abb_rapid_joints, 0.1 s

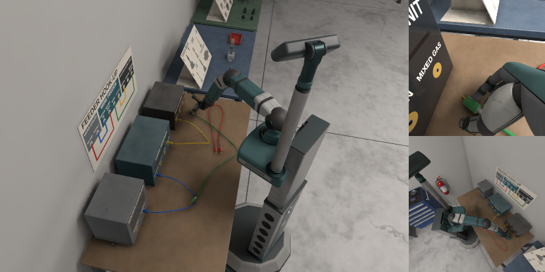R joints 15 82 73 -9 72, 711 -140 874, 44 47 -76, 33 -88 -35, 21, tips 15 22 124, 15 72 125, 7 43 74. Torso joints 872. Base. Camera -339 1058 2438, 41 -52 -75, -76 -64 4
MoveAbsJ [15.3,81.6,72.8,-9.4,71.8], vmax, fine, tool0;
g_MoveTo 20.8;
Set_thumb [15.4,21.5,124.5];
Set_index [15.3,71.6,125.3];
Set_middle [6.6,43.2,74.0];
Set_torso [872.4];
Set_base [0.0,0.0,0.0];

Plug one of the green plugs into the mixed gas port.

MoveAbsJ [13.7,81.3,76.4,-15.8,69.4], vmax, fine, tool0;
Set_index [15.2,71.6,125.3];
Set_middle [6.6,43.1,74.1];
